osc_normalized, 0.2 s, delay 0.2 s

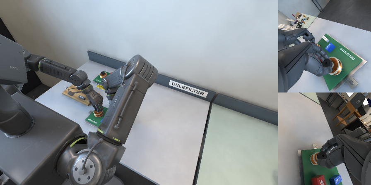R 377 -71 66, 0 -2 -100, -70 -72 1, 21, tips 13 21 105, 20 54 106, 5 55 105, -9 36 47, -18 35 43. L 360 72 69, 2 0 -100, 14 99 0, 21, tips 13 -21 104, 20 -54 105, 5 -56 105, -9 -36 47, -19 -35 43. Base. Camera 20 -361 731, 62 30 -72, 46 -89 2

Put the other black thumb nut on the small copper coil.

[-0.001, -0.003, -0.004, 0.000, 0.000, 0.000, 0.84, 0.000, 0.000, 0.000, 0.000, 0.000, 0.000, 0.000, 0.000, 0.000, 0.000, 0.000, 0.000, 0.000, 0.000, 0.000, 0.003, 0.001, -0.008, 0.000, 0.000, 0.000, 0.84, 0.000, 0.000, 0.000, 0.000, 0.000, 0.000, 0.000, 0.000, 0.000, 0.000, 0.000, 0.000, 0.000, 0.000, 0.000, 0.000, 0.000, 0.000]
